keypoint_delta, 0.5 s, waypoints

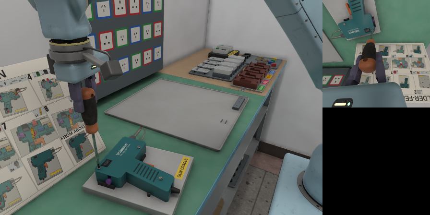R -148 198 387, 0 100 0, -37 0 -93, 29. Base. Camera 414, 1 46 89, 100 -1 0

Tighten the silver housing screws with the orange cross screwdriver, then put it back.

R498506504495499471509499527 B500500500
